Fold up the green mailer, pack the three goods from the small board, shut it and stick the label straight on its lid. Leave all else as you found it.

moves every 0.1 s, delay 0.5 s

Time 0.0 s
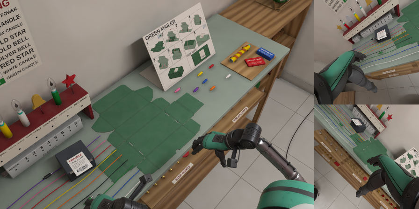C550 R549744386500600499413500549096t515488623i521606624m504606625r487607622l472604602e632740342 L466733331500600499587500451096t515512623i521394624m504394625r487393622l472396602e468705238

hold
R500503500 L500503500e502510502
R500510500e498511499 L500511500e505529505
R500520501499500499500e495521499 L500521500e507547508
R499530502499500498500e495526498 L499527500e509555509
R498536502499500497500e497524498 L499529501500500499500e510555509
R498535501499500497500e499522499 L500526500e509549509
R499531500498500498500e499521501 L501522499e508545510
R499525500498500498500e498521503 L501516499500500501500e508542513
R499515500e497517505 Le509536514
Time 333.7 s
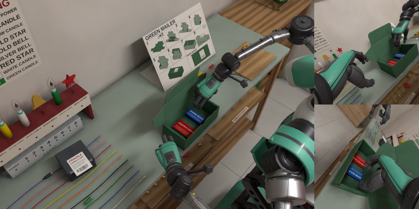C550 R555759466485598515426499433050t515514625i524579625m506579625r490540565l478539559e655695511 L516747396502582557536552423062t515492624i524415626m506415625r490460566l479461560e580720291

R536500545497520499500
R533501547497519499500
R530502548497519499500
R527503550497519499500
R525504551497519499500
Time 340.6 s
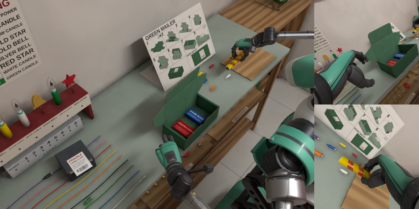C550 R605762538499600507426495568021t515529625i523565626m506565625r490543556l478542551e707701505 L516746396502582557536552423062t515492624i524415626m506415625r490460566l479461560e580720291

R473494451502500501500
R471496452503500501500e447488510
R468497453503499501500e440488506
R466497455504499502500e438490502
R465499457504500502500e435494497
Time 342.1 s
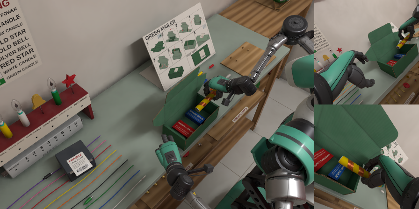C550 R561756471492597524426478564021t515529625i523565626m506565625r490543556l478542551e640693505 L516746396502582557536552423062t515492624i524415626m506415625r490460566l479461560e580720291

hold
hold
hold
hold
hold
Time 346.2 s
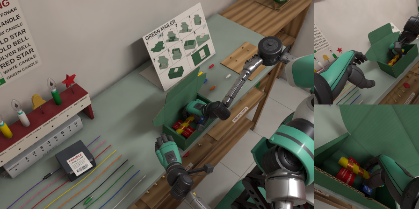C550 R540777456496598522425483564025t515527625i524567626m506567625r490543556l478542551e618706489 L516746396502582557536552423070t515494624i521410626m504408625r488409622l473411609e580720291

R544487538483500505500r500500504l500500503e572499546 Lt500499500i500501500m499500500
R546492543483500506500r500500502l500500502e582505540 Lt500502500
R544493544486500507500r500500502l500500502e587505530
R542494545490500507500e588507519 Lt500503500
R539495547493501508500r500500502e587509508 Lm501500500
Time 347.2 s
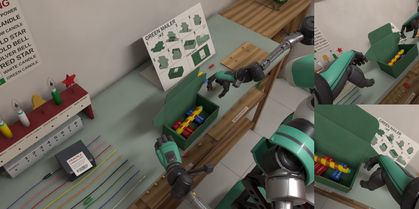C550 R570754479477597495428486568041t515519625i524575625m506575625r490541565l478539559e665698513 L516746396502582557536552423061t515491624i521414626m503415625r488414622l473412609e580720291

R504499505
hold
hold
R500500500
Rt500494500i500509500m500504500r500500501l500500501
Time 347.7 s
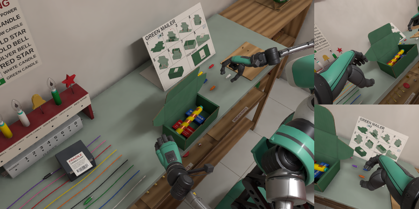C550 R586752501462592489432480571041t515519625i524575625m506575625r490540566l478539559e705703506 L516746396502582557536552423062t515491624i521414626m504415625r488414622l473412609e580720291

Rt499476499i500526497m500517499r499500512l501499507
Rt499459493i498544488m499535494r497523541l499505528
Rt500457486i497543484m498543488r495565546l495539545
Rt499469485i497527487m498537485r497589524l489578524
Rt500482487i499514491r500571499l490576501
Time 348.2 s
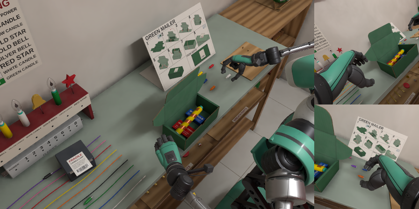C550 R586752501462592489432480571042t515519625i524575625m506575625r490540566l478539559e705703506 L516746396502582557536552423062t515491624i521414626m504415625r488414622l473412609e580720291

Rt501492492m499511493l498551479
Rr501510494l501516487
Rt501502502i500497502m500498502r500498502l504497503 L499500500501499500500
R496499502501501501500t500511509i500491508m500491508r500491508l503492508 L496500503502497499500
R492497503502501503500t500511509i500488510m500488510r500489509l502491509 L494499507502494498500
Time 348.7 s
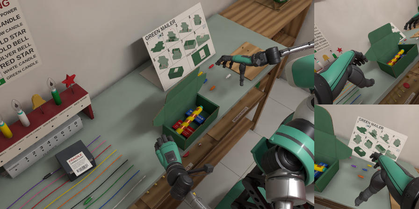C550 R586752501462592489432480571096t514470612i521625610m504623613r486611614l469592605e705703506 L516746396502582557536552423062t515491624i521414626m504415625r488414622l473412609e580720291

R490497504502502504500t500511508i500489509m500488509r500489509l501490508 L492499509502492498500
R490497504502502504500t500507504i500487508m500487508r500488508l501489508 L491499510502492498500
R490497504502502504500i500486508m500488507r500488507l500490507 L491500509502492498500
R490496504502502504500t500504502i500487507m500488505r500487505l500491506 L492500509502492498500
R490497503502502504500t500505503i500487504m500488503r500488502l500492504 L492500508502491498500
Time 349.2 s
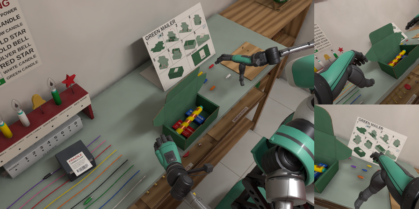C550 R584752502460591490433478571096t515472614i521622614m504622616r487622612l471615595e704703507 L515746397501581558540553425062t515491624i521414626m504415625r488414622l473412609e580719291

R490497503502501503500t500507504i500489501m500489500r500490501l500493503 L492499508503492498500
R490497504502501503500t500508504i500490500m500488500r500488500l500497502 L491499508503492498500
R490496504502502504500t500511504i500489500m500488500r500487500 L491499508502492498500
R490497504502502504500t500512502i500494500m500489500r500488500l501495502 L492500508502492498500
R490497504502502504500t500510501i500494500m500495500r500495500l501492503 L493500510503492498500e478457511
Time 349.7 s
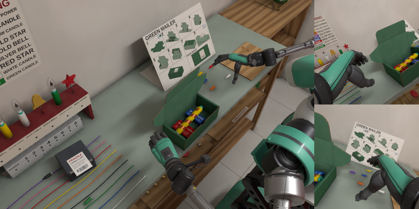C550 R579750504454589495437472572096t515481620i521602625m504603625r487604621l472600605e700704508 L510746402495579561552554434062t515491624i521414626m504415625r488414622l473412609e575713291

R491497504502502504500t500510500i500496500m500497500r500497500l500492503 L492499510503492498500e478461514
R491497503502502504500t500511500i500497500r500499500 L492500510502492498500
R491498503502502504500t500504501i500497500m500497500l500498500 L491501510502492498500
R490497504503501504500t501515501i500491500m500495500 L490501511502492498500
R490496504503501504500t500502500i501500500m500499500 L488500513502492498500e482499511
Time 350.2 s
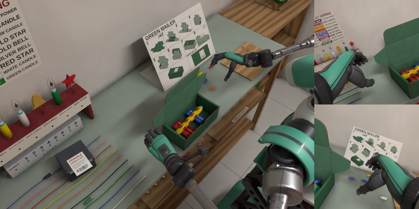C550 R574749506449586499440466573078t515495625i521589625m504587625r488587621l472594607e696704510 L506746406490577563562554443062t515491624i521414626m504415625r488414622l473412609e569702292

R490497504502502504500t500500499i500502500m500501500 L486500514502492498500
R490497503502502504500 L485499516502493498500
R491497504502502503500t500499499 L485500517501494498500
R491497504502502503500m500501500 L485498518501496499500
R490497503502502504500 L484498518
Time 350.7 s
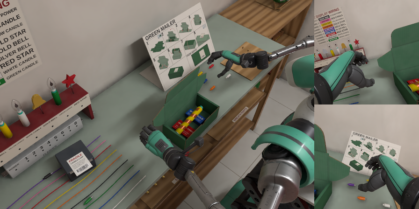C550 R569748508444582504445459573058t515509626i521581625m504583625r488586621l472587609e692705511 L501746411484575564571554455062t515491624i521414626m504415625r488414622l473412609e558689299

R490497503502502504500 L484497518
R490497504502501504500 L484498518
R491497504502501504500 L485497518
R492498503502502504500e492499502 L486498517
R495498501e492499501 L491498511
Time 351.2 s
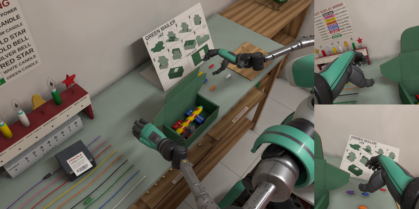C550 R563746510438578509451453573062t515508624i521585625m504585625r488586621l472588609e687707512 L492745421480574564577553463062t515491624i521414626m504415625r488414622l473412609e547694306

L496499505
R500499500
hold
hold
R496500497 L502500503500500499500
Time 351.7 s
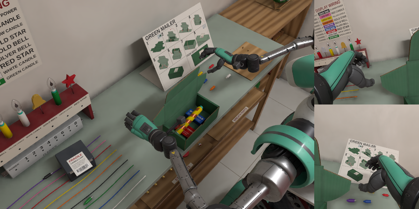C550 R559745512434574513456448573062t515508624i521585625m504585625r488586621l472588609e683708513 L485745429480574565577553463062t515491624i521414626m504415625r488414622l473412609e542702311

R492500493500500499500 L504500506499500499500
R490500491 L506500507
R491500492499500499500 L506500507
R495500491 L508500505
R499499491 L509499502
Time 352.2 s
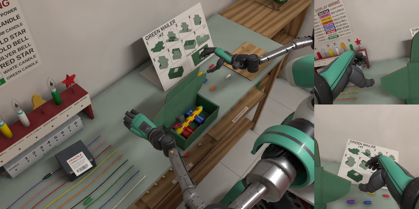C550 R559744512434574513456448573062t515508624i521585625m504585625r488586621l472588609e682707513 L485745430480574565577553463062t515491624i521414626m504415625r488414622l473412609e541704312

R501499490 L510499500
R502499490 L510500499
R505500488 L513500496
R509500484t503499501e502499500 L516500493500500499500t503502500
R512500477t505498501e501499500 L523500492t505503500
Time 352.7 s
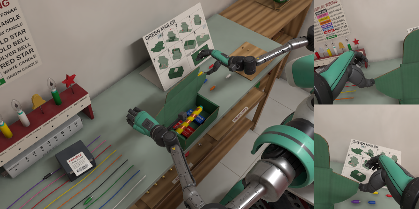C550 R555745508435575512455449573062t515508624i521585625m504585625r488586621l472588609e677708513 L488745433481574564577552463062t515491624i521414626m504415625r488414622l473412609e540706313

R511499470t507497501e496501500 L529500493t507503500
R505500466t509497501e487503500 L533500498
R499501467498500500500t510497501e480504500 L532501504500500498500t509502501
R494503475492498500500t508498500e487502500 L524503509501503492500
R491504483486495500500 L516505511502506485500t505501501
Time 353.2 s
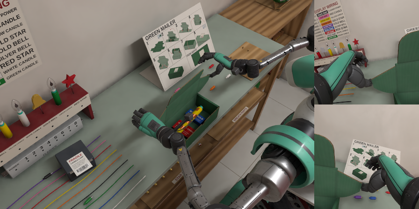C550 R558744502435575513455449573060t510510624i521585625m504585625r488586621l472588609e678708513 L494745430481575564577552463060t510490624i521414626m504415625r488414622l473412609e542702311

R490504489482493501500 L511504511503507482500
R491504490481492501500t502500500 L509504511503508481500
R491505492481491502500t501500500 L508504511503508482500t501500500
R490504493482491502500 L506505511503509482500
R489504495483492502500t499500500 L505505511503509483500t500500499
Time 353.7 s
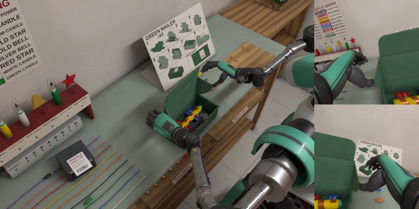C550 R559745488435575506454453575063t518507625i521585625m504585625r488586621l472588609e673709513 L508745431487575565579547461063t517492625i521414626m504415625r488414622l473412609e544698309

R488503495484492502500 L504504512503509484500t500500499
R488504495485491502500t499500500 L504504512503508485500t500500499
R488504495486491502500 L504504513504509486500e494527509
R489504496488492502500e495499501 L503503512504508488500t500501500
R493502498493496502500t500501500e497497501 L502502507502505493500t500500501
